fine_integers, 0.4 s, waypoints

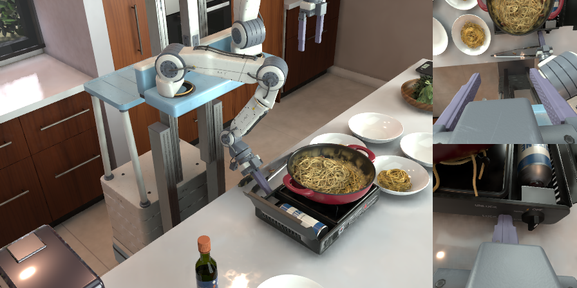R 622 -86 50, 76 0 -65, 1 -100 0, 0. L 605 122 539, 0 0 -100, 0 -100 0, 80. Camera 1402 -1058 1081, -61 57 -55, 70 71 -4
62206,-8603,5025,-28555,-69,-13040,0,60475,12159,53894,31403,5,5,8000

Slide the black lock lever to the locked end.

61751,-8858,7765,-28967,75,-12130,0,60503,12153,53876,31406,2,6,8000
